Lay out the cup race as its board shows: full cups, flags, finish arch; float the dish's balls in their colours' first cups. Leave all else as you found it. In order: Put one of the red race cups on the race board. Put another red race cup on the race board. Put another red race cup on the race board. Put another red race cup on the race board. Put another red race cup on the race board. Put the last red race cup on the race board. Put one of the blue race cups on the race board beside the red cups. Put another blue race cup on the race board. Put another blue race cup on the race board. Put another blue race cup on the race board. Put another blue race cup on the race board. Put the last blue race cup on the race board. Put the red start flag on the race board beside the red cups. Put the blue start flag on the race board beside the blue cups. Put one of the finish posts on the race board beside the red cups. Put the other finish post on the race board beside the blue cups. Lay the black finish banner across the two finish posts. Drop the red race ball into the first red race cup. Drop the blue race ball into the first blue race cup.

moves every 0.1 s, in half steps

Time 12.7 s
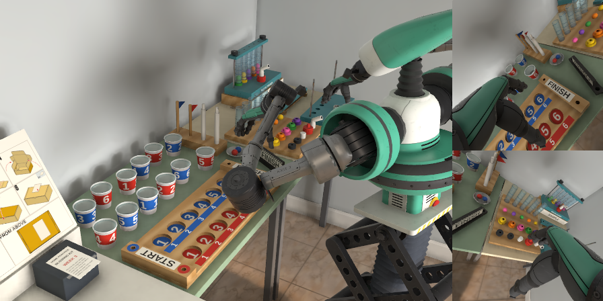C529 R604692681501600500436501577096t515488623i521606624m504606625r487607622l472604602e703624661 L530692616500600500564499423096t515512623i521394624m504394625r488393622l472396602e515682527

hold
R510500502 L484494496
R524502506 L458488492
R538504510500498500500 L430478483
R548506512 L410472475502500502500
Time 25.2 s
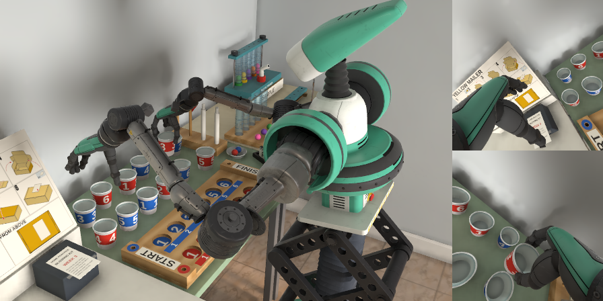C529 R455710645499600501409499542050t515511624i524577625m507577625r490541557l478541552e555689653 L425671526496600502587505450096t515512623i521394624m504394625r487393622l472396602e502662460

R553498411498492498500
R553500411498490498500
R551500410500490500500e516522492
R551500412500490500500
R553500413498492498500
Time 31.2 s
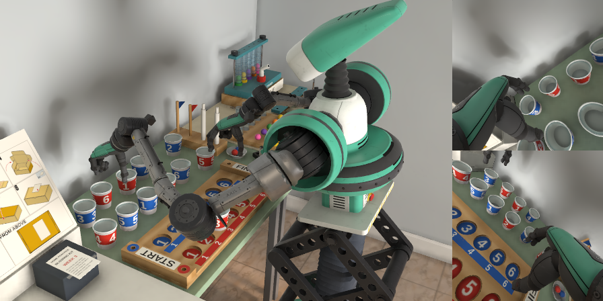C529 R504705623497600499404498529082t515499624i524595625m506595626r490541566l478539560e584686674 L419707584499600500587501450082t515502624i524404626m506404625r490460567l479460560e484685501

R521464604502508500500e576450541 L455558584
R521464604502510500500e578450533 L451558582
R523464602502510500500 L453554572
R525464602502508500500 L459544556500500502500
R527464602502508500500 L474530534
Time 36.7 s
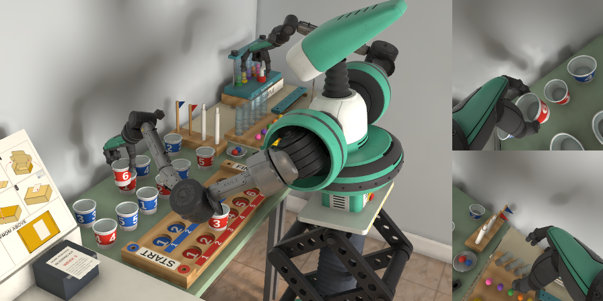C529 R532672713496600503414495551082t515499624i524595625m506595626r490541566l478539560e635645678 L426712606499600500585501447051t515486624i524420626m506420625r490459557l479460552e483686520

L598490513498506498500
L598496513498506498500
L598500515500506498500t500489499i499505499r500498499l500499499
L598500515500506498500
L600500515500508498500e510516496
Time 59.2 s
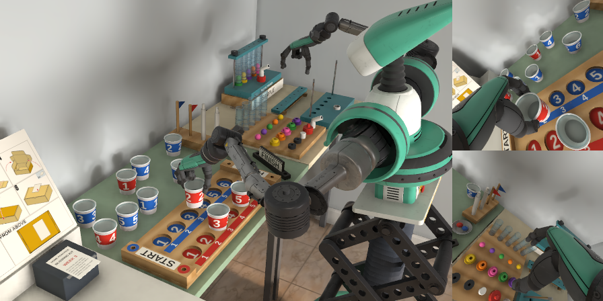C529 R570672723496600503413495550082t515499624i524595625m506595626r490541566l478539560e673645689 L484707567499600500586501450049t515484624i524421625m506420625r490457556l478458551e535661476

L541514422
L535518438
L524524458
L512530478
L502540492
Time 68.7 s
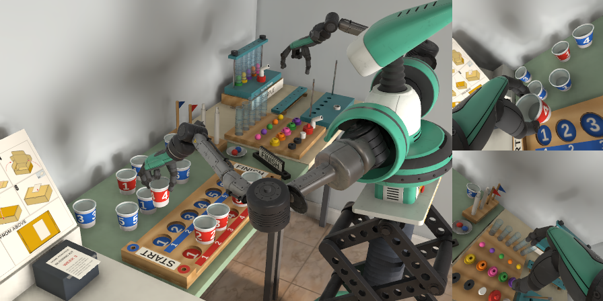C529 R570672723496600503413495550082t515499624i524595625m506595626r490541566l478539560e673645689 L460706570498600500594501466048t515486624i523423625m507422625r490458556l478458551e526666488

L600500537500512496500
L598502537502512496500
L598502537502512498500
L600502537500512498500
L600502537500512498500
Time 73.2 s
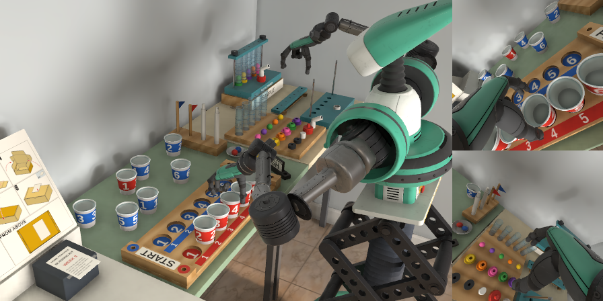C529 R570672723496600503414495550082t515499624i524595625m506595626r490541566l478539560e673645689 L507724586498600501586502450082t515502625i524405625m506405625r490460565l479460559e530674487

L450472506500500498500
L418486507
L396492511
L388496511
L386496511500498500500
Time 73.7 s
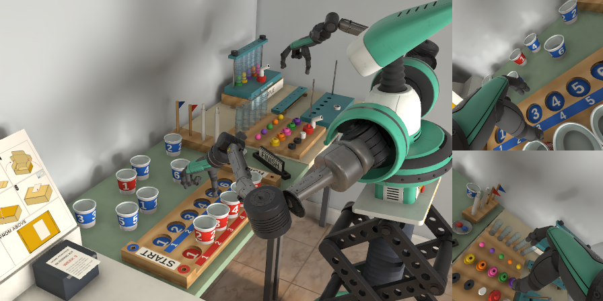C529 R570672723496600503414495550082t515499624i524595625m506595626r490541566l478539560e673645689 L483722589499600500587501450082t515502625i524405625m506405625r490460566l479460559e527674492

L386498511
L388498513500500500500e476500550
L388498511500500500500e475496556
L386496511e475496562
L386498511
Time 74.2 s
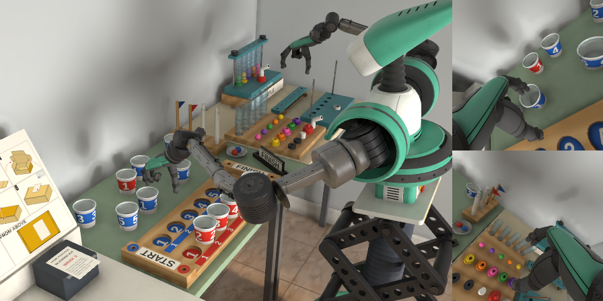C529 R570672723496600503414495550082t515499624i524595625m506595626r490541566l478539560e673645689 L453721592501600500587499450082t515502625i524405625m506405625r490460566l479460559e520674506

L398500511
L416498509500498502500
L446498505
L476498502
hold
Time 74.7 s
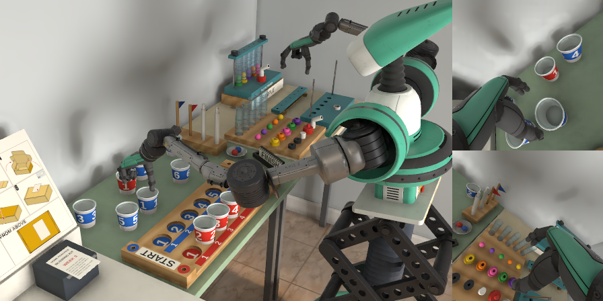C529 R570672723496600503414495550082t515499624i524595625m506595626r490541566l478539560e673645689 L438721594501600500587499451082t515502625i524405625m506405625r490460566l479460559e517673520

hold
hold
hold
hold
L498500500
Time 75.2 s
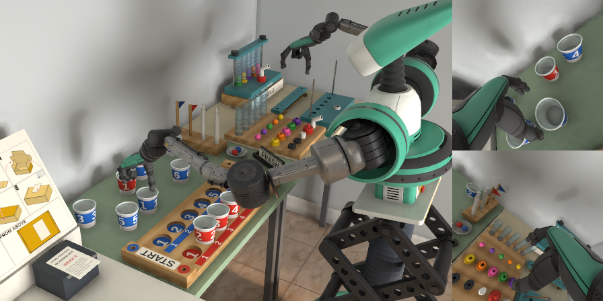C529 R570672723496600503414495550082t515499624i524595625m506595626r490541566l478539560e673645689 L438721594500600500587500451082t515502625i524405625m506405625r490460566l479460559e517673520

hold
hold
hold
B502499500
B508496500
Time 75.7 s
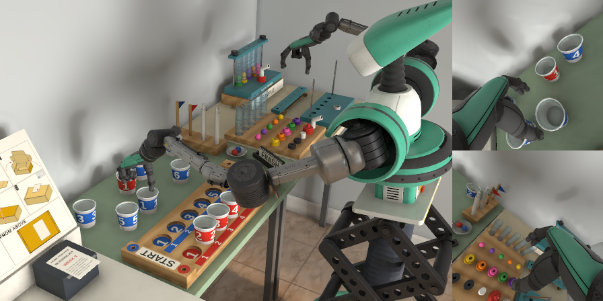C529 R570672723496600503414495550082t515499624i524595625m506595626r490541566l478539560e673645690 L437721594500600500587500451082t515502625i524405625m506405625r490460566l479460559e517673520

B516491499
B524486499
L496504506498500498500 B531483498
B535482498
B535481498
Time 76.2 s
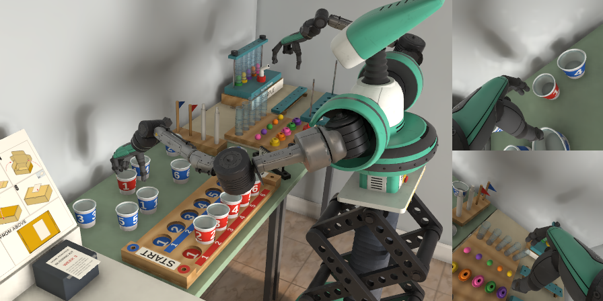C529 R562673739496600503414495550082t515499624i524595625m506595626r490541566l478539560e666645702 L428721610501600500587499450082t515502625i524405625m506405625r490460566l479460559e509673534

L500500498 B533482499
B530484499
B524487499
B516491499
B508495499
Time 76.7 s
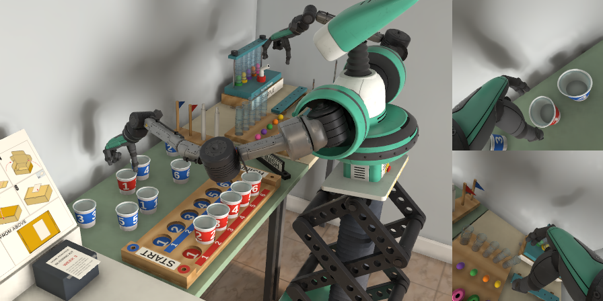C529 R554673752496600502414495551082t515499624i524595625m506595626r490541566l478539560e658645716 L421722624501600499587499450082t515502625i524405625m506405625r490460566l479460559e500673548

hold
hold
hold
hold
hold
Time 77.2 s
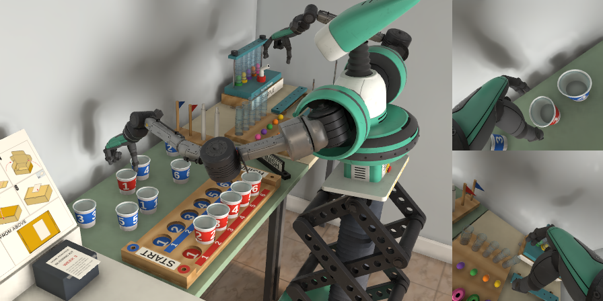C529 R555672751496600503414495551082t515499624i524595625m506595626r490541566l478539560e658645716 L421721623501600500587499450082t515502625i524405625m506405625r490460566l479460559e500673549

hold
hold
hold
L508520506
L512540512500500502500
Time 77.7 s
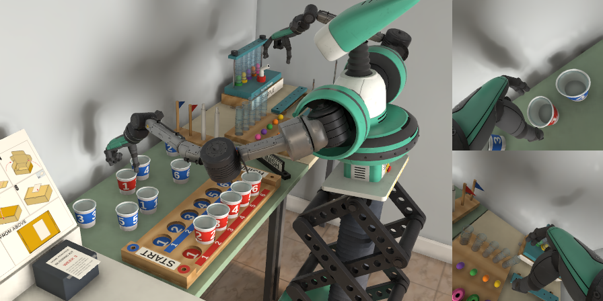C529 R555672751496600503414495551082t515499624i524595625m506595626r490541566l478539560e658645716 L422724624501600500587499450082t515502625i524405625m506405625r490460566l479460559e500673549

L510550512
L504546504
L500536500
L500524498
L500512500
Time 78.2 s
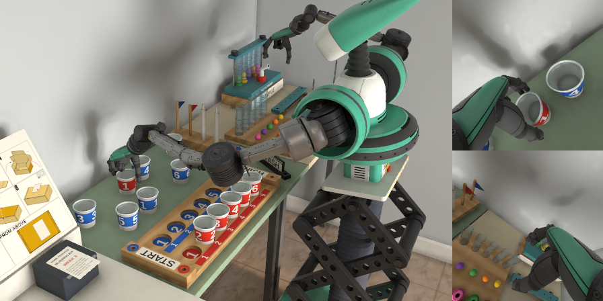C529 R555672751496600503414495551082t515499624i524595625m506595626r490541566l478539560e658645716 L423733625500600500587500450082t515502625i524405625m506405625r490460566l479460559e501677550

hold
L500498500
hold
hold
hold
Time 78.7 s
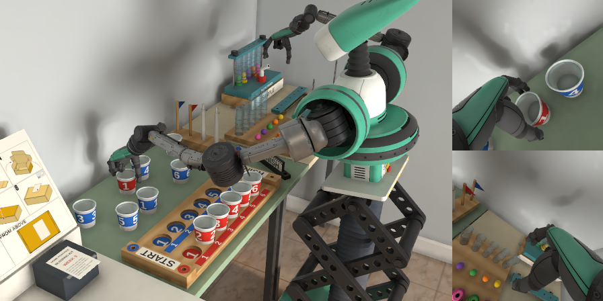C529 R555672751496600503414495551082t515499624i524595625m506595626r490541566l478539560e658645716 L423733625500600500587500450082t515502625i524405625m506405625r490460566l479460559e501677551

Lt500496500i500505500m500505500
L498500498t500491500i500511500m500511500
Lt500490500i500511500m500512500
Lt500491500i500511500m500512500
Lt500491500i500505500m500505500
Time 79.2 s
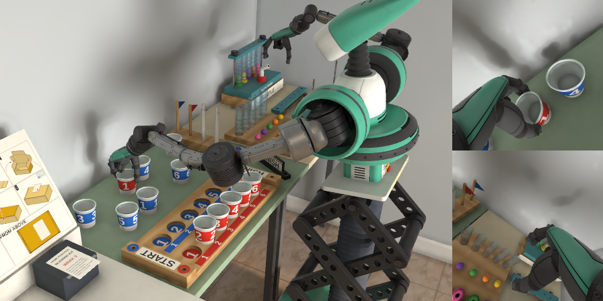C529 R555672751496600503414495551082t515499624i524595625m506595626r490541566l478539560e658645716 L422734625500600500587500450060t515492625i524418626m506418626r490460566l479460559e501677551

Lt500502500i499500500m500501500
Lt500497500i499502500m500502499r500500499
Lt500492500i499505500m500505499r500500497l500500498
L500498500t500490500m500506499l501500497
Lt500490499i500505499r500500497
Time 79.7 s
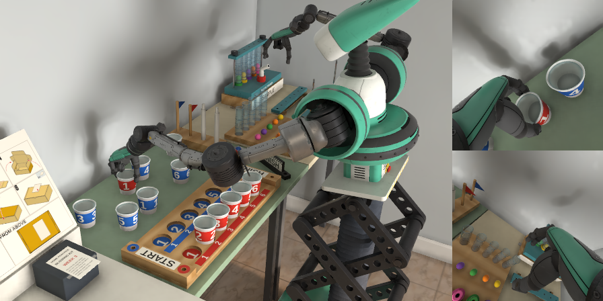C529 R555672751496600503414495551082t515499624i524595625m506595626r490541566l478539560e658645716 L422734625500600500587500450057t515491625i523419626m506419625r490460563l479460557e501677551

Lr500500497l501499498
Lt500490499i500505499m500506499r500500497l500500498
Lt500490499i500506500m500507499r500500497l500500498
L500496500
L500484500t500490500i500506500m500507499r500499497l500499498
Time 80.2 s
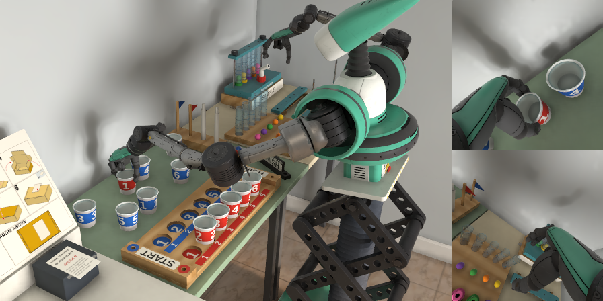C529 R555672751496600503414495551082t515499624i524595625m506595626r490541566l478539560e658645716 L422733625500600500587500450054t515489624i524421625m506420625r490460559l479460554e501677551

L502466498
L504444492t501489499i499506499m500507499l500499498
L506428484
L512424470i499506499r499499499l500499498
L518430454
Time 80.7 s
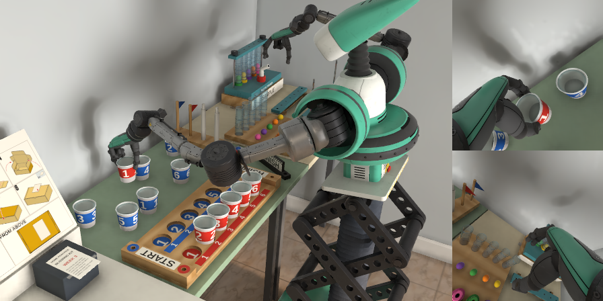C529 R555672751496600503414495551082t515499624i524595625m506595626r490541566l478539560e658645716 L424718620499600500587500450051t515488624i523423625m506422625r490459557l478458551e500673545

L525442434e509474424
L529458420t500489500i500506500m500507499r500498499
L533474410502502498500
L537486406
L539494402
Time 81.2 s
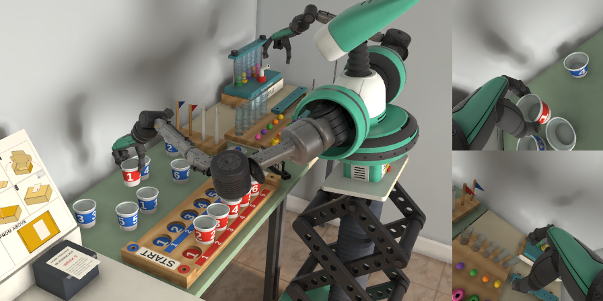C529 R555672751496600503414495551082t515499624i524595625m506595626r490541566l478539560e658645716 L432709598499600501586501449049t515488625i524424626m506423626r490457556l478458551e506668522

L543498404t500488498i499506499m500507498
L547500406
L549500408
L553500413
L559500415
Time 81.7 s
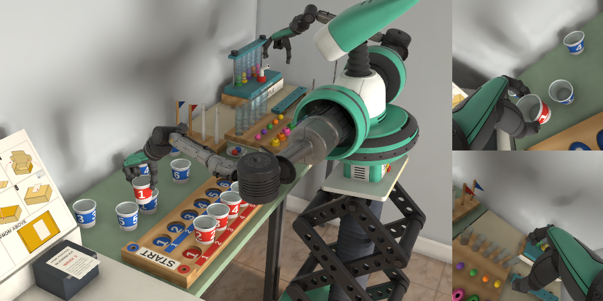C529 R555672751496600503414495551082t515499624i524595625m506595626r490541566l478539560e658645716 L445710575499600501586501449048t515487624i523425625m506424625r490457556l478458551e521656500

L563500417
L567498421
L571500425e578426465
L573500427e582430473
L573500429
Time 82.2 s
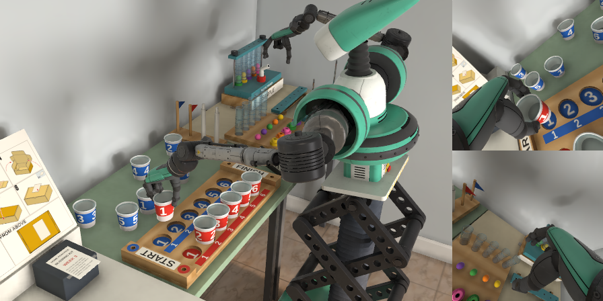C529 R555672751496600503414495551082t515499624i524595625m506595626r490541566l478539560e658645716 L463710554500600501586501449047t515487624i523425625m506424625r490457556l478458551e542635489

L575502431
L571504437
L563506443
L548510454
L532514468
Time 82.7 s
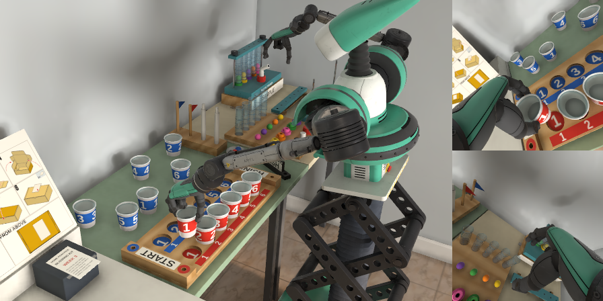C529 R555672751496600503414495551082t515499624i524595625m506595626r490541566l478539560e658645716 L479712540500600501586501449047t515486624i523425625m506424625r490457556l478458551e561622488

L516524484
L506530496
L500534500
L500532500
L500520500
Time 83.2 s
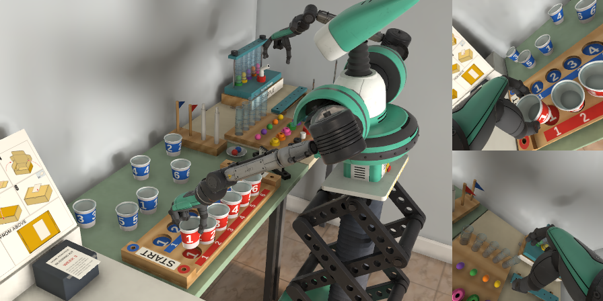C529 R555672751496600503414495551082t515499624i524595625m506595626r490541566l478539560e658645716 L480720538500600501586500449047t515486624i523425625m506424625r490457556l478458551e559623488

hold
hold
hold
hold
L502518506
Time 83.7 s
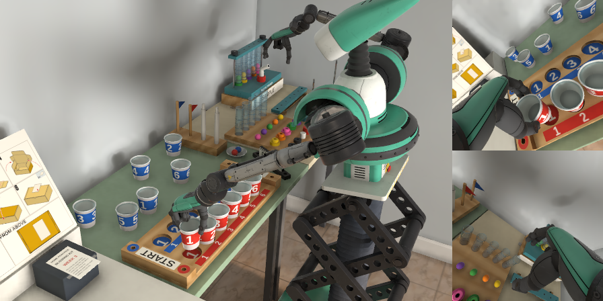C529 R555672751496600503414495551082t515499624i524595625m506595626r490541566l478539560e658645716 L480720539500600501586500450047t515486624i523425625m506424625r490457556l478458551e559623488

L502538512
L502542510
L500536504
L500528500
L502522500
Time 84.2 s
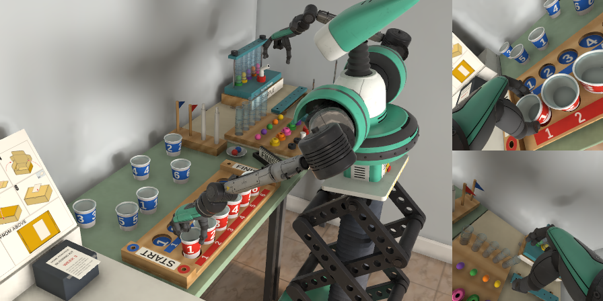C529 R555672751496600503414495551082t515499624i524595625m506595626r490541566l478539560e658645716 L481730540500600501586500450047t515486624i523425625m506424625r490457556l478458551e554630486

L502512500
hold
L500502500
hold
Lm500506499
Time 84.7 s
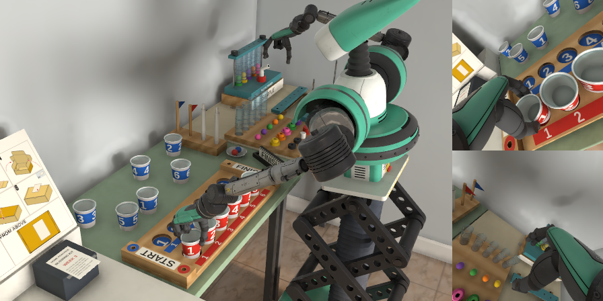C529 R555672751496600503414495551082t515499624i524595625m506595626r490541566l478539560e658645716 L481731540500600501586500450047t515487624i523425625m506425625r490457556l478458551e554631486

Lt500495500i500499500m500500501r500501502l500501501
Lt500506501i500488501m500489501r500501504l501502505
Lt500514500i500481500m500481500r500503507l500501506
Lt500515500i500483500m500482500r500502508l501502507
Lm500490499r500501505
